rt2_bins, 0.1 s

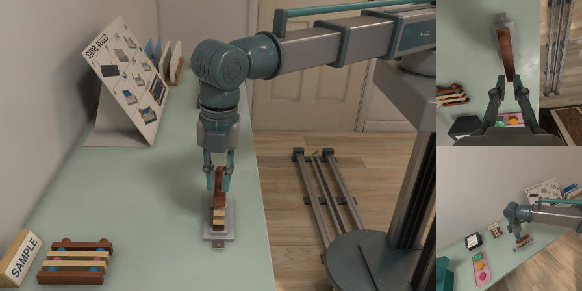R 646 480 121, 0 0 -100, -99 13 0, 16. Camera 648 1089 554, 0 -86 -50, -100 0 1

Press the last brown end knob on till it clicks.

0 128 128 128 128 128 128 175
